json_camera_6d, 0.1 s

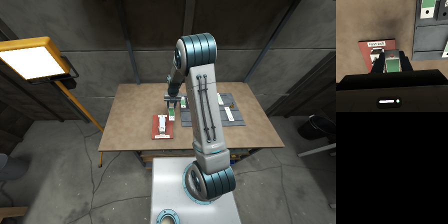R 24 -40 859, -5 63 77, 100 2 6, 35. Base. Camera 796, 0 -59 -81
{"arm": {"position": [0.024, -0.040, 0.859], "rotation": [-0.022, -0.774, 0.632, 0.998, 0.016, 0.055], "gripper": 0.035}, "base": [0.000, 0.000, 0.000]}

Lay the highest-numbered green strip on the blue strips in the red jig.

{"arm": {"position": [-0.015, -0.006, 0.841], "rotation": [-0.023, -0.766, 0.642, 0.998, 0.024, 0.064], "gripper": 0.029}, "base": [0.000, 0.000, 0.000]}
